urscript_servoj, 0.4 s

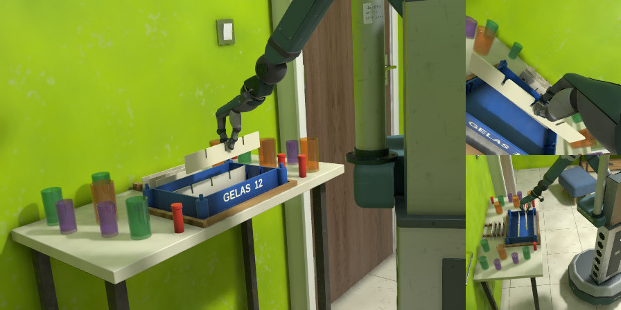R joints -66 26 113 -3 3, 280 538 149, 2 13 -99, 44 89 12, 0, tips 15 39 124, 20 53 125, 4 54 125. Torso joints 612. Base. Camera -953 157 411, 93 28 -22, 27 -96 -8
servoj([-1.1541, 0.4507, 1.9776, -0.0578, 0.0484])
rq_move(255)
set_thumb([0.015, 0.039, 0.124])
set_index([0.020, 0.053, 0.125])
set_middle([0.004, 0.054, 0.125])
set_torso([0.612])
set_base([0.000, 0.000, 0.0000])

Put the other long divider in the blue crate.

servoj([-1.1473, 0.5310, 1.9797, -0.1479, 0.0459])
rq_move(254)
set_thumb([0.019, 0.057, 0.118])
set_index([0.020, 0.040, 0.120])
set_middle([0.004, 0.051, 0.124])
set_base([0.000, 0.000, 0.0001])
